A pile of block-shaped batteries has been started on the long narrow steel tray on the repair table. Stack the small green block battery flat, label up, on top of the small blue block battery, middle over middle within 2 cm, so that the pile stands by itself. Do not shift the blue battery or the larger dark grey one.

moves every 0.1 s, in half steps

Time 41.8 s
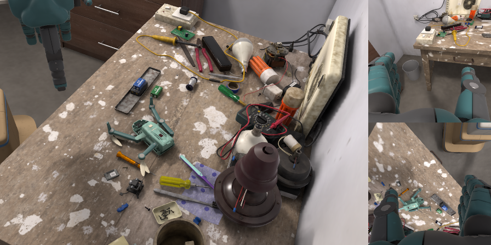C547 R436630416500600500462500592157t500404681i543593684m514593684r486593684l457593684e376515384 L424676600592535484482504402156t500597680i543407683m514407683r486407683l457407683e286656581

R496496499 L498496500
hold
R495494495
R495494493500498498500
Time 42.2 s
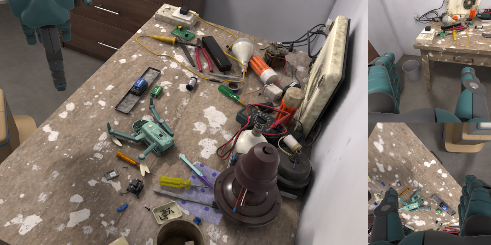C547 R436629416500600500462500592157t500404681i543593684m514593684r486593684l457593684e376515383 L424676600592535484482504402156t500597680i543407683m514407683r486407683l457407683e286656581

R494492489500496498500
R495492485500494500500
R495492481502492500500
R498490479500492498500
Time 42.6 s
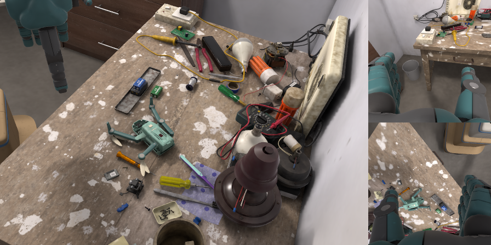C547 R436629413501600501457500590157t500404681i543593684m514593684r486593684l457593684e374519377 L424676600592535484482504402156t500597680i543407683m514407683r486407683l457407683e286656581

R496492477501490496500
R497494475501490496500
R499496473501488496500
R503498472499488496500
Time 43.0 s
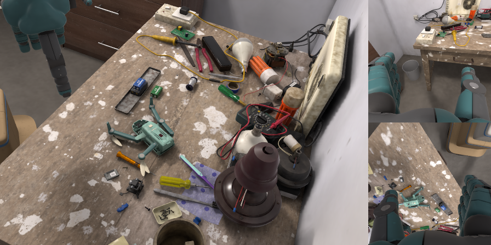C547 R438628408504600502449500586157t500404681i543593684m514593684r486593684l457593684e371529364 L424676600592535484481504402156t500597680i543407683m514407683r486407683l457407683e286656581

R505500474497488493500
R507502475497488493500
R508506479498488491500e499572463 L498498502
R512508482496488489500e502582466
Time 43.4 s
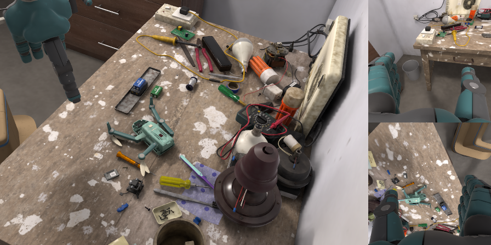C547 R442630404509600501442504581157t500404681i543593684m514593684r486593684l457593684e370544355 L424676600592535484481504402156t500597680i543407683m514407683r486407683l457407683e286656581

R517510487496490489500e504590466
R518510491496490489500e511600476
R520512500498492489500
R523512506496492487500
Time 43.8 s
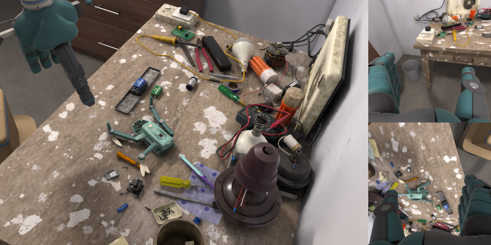C547 R448633403517599500437510577157t500404681i543593684m514593684r486593684l457593684e372562350 L424676600592536484482504402156t500597680i543407683m514407683r486407683l457407683e286656581

R526512513496494487500
R527510519498496487500
R526508525498496489500
R525504527498498489500
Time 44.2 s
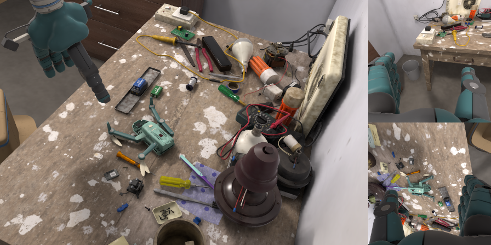C547 R454636407525597500435517574157t500404681i543593684m514593684r486593684l457593684e378583351 L424676600592536484482504402156t500597680i543407683m514407683r486407683l457407683e286656581

R523502531498498489500
R520500532498500489500
R518498532498500491500
R515498529499500494500
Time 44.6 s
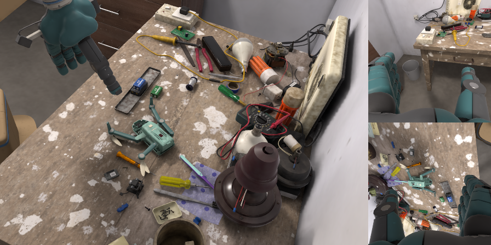C547 R460636414531595499436522574157t500404681i543593684m514593684r486593684l457593684e384599358 L424676600592536484482504402156t500597680i543407683m514407683r486407683l457407683e286656581

R511498527499500494500
R508496522
R505494519499500496500
R501494514
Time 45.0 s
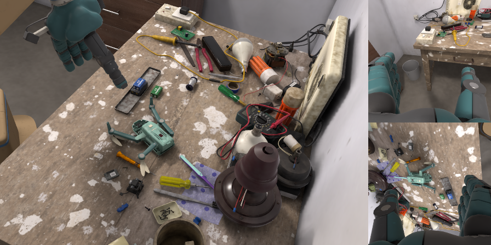C547 R462636418534594498437524574157t500404681i543593684m514593684r486593684l457593684e388607364 L424676600592535484482504402156t500597680i543407683m514407683r486407683l457407683e286656581

R500496508
hold
hold
hold
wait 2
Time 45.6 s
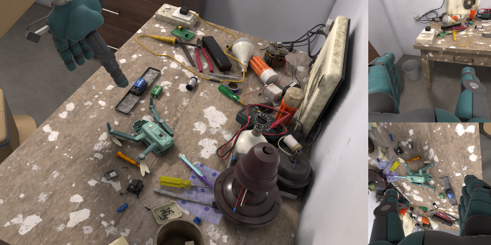C547 R463636419534594498437524574157t500404681i543593684m514593684r486593684l457593684e389608366 L424676600592535484482504402156t500597680i543407683m514407683r486407683l457407683e286656581

R494494499
R494492499
R494492501
R496494501
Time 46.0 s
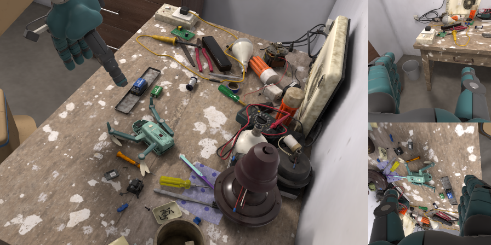C547 R462636419534594498437524574157t500404681i543593684m514593684r486593684l457593684e389607365 L424676600592535484482504402156t500597680i543407683m514407683r486407683l457407683e286656581

hold
hold
R502496502t500505500i500495500m500495500r500495500l500495500
R507498507500498500500t500511500i500489500m500489500r500489500l500489500
R521500516498492500500t500511500i500489500m500489500r500489500l500489500
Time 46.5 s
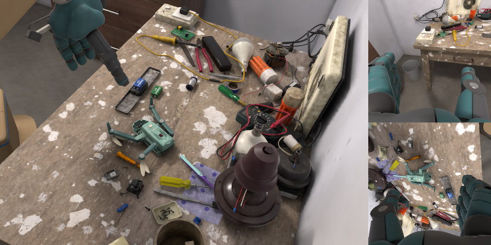C547 R464636420533594498436524573149t500411681i543585684m514585684r486585684l457585684e390609367 L424676600592535484482504402156t500597680i543407683m514407683r486407683l457407683e286656581

R534504527498490500500t500510499i500489500m500489500r500489500l500489500
R542506536498488500500t500509499i500489500m500489500r500489500l500489500
R545506541498488500500t500510499i500489499m500489499r500489499l500489499
R545504543498488498500t500510499i500490499m500490499r500490499l500490499
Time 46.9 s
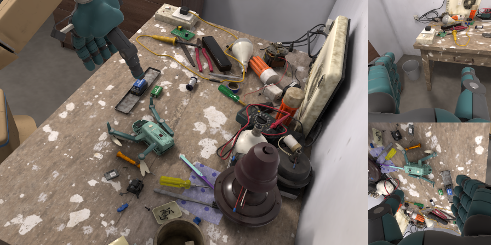C547 R474638428533594500429524566124t500422681i543571684m514571684r486571684l457571684e397617380 L424676600592536484482504402156t500597680i543407683m514407683r486407683l457407683e286656581

R544504545499486496500t500511500i500489500m500489500r500489500l500489500
R542504545499486496500t500511500i500488500m500488500r500488500l500488500
R542504547499488496500t500511500i500488500m500488500r500488500l500488500
R542504549499488496500t500511500i500489500m500489500r500489500l500489500
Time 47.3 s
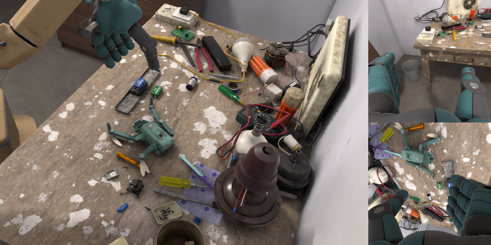C547 R484640437534594503423526559098t500434681i543558683m514558683r486558683l457558683e403622395 L424676600592535484482504402156t500597680i543407683m514407683r486407683l457407683e285656581

R539504550498488498500t500511500i500495500m500495500r500495500l500495500
R537504550498488498500t500501500i500499500m500499500r500499500l500499500
R537504552498488500500t500505500i500497500m500497500r500497500l500497500
R537504552497488507500t500502500i500498500m500498500r500498500l500498500
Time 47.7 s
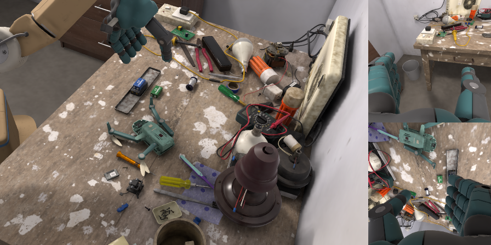C547 R492642448532595505418525551088t500440681i543553684m514553684r486553684l457553684e409622409 L424676600592535484482504402156t500597680i543407683m514407683r486407683l457407683e285656581

R535502553497488518500t500504500
R531502553496488524500t500504500
R526502548495488528500t500506500i500497500m500497500r500497500l500497500
R519500540495490528500t500503500i500499500m500499500r500499500l500499500
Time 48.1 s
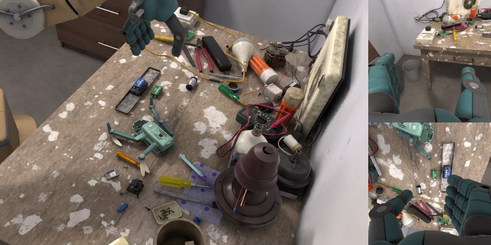C547 R498644458515599504411512543084t500443681i543552684m514552684r486552684l457552684e418610427 L424676600592535484482504402156t500597680i543407683m514407683r486407683l457407683e285656581

R511498530493492525500t500504500i500498500m500498500r500498500l500498500
R502498521495494517500t500501500i500501500m500501500r500501500l500501500
R498496510499496508500
hold
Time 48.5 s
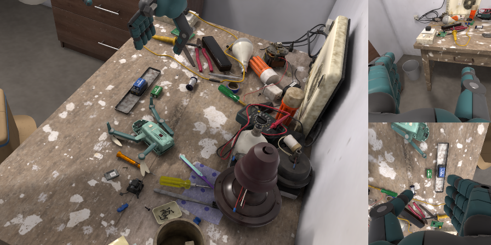C547 R500645463500600501408500538081t500445681i543552684m514552684r486552684l457552684e422595439 L424676601592535484482504402156t500597680i543407683m514407683r486407683l457407683e285656581

hold
hold
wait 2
R494496499
hold
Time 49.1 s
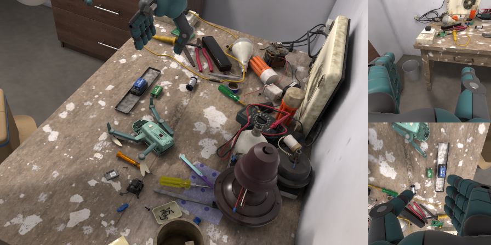C547 R500644463501600501408500538081t500445681i543552684m514552684r486552684l457552684e422595439 L424676601592535484482504402156t500597680i543407683m514407683r486407683l457407683e285656581

R493498497
hold
hold
hold
L498498500
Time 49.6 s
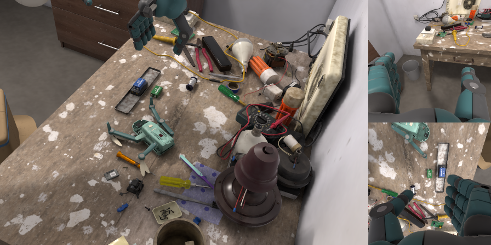C547 R500645463501600501408500538081t500445681i543552684m514552684r486552684l457552684e422595439 L424676600592535484482504402156t500597680i543407683m514407683r486407683l457407683e285656581

R494506499e504490513 L498508500e510510500
R494522499e504508513 L498522498e510524500
R494538499e504526511 L498536498e510536500
R496548497500500500500e504534511 L498546500e510542500
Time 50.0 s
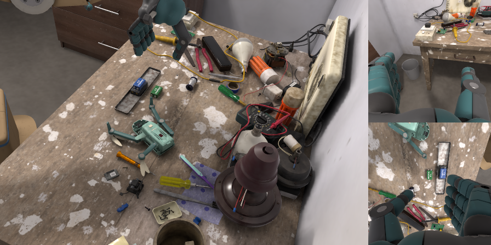C547 R500651463500600501408500538081t500445681i543552684m514552684r486552684l457552684e422600439 L424683600592535484482504402156t500597680i543407683m514407683r486407683l457407683e285661581

R494546497e504536509 L498546500e510544500
R494540497e504536509 L496540499e510542502
R494536499e504534509 L496536497e509540504
R494536499e506532509 L498536500e510540502
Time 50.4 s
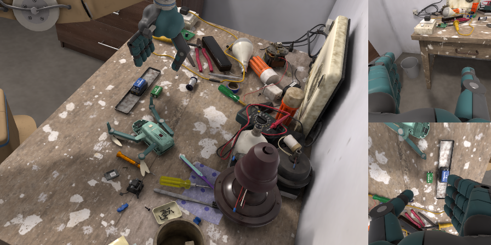C547 R500661463500600500408500538081t500445681i543552684m514552684r486552684l457552684e422611439 L424693600592535484482504402156t500597680i543407683m514407683r486407683l457407683e285670581

R494536499e506532509 L498536500e512540502
R496534497e506532509 L498534500e509540504
R496538497e506534509 L498536498e509542504
R494536497e507536507 L498536498e509542504
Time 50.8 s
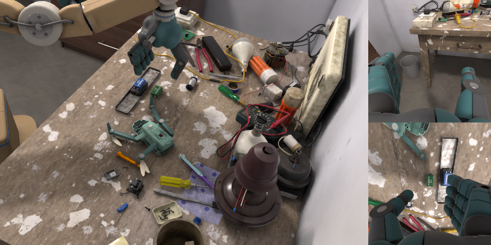C547 R500670463500600501408500538081t500445681i543552684m514552684r486552684l457552684e423621438 L424701600592535484481504402156t500597680i543407683m514407683r486407683l457407683e285678581

R494534499e507538507 L500534500e509542504
R496524499e509532508 L500524500e509538508
R496514497e509520508 L498514500e509528508
R496500497 L498500500
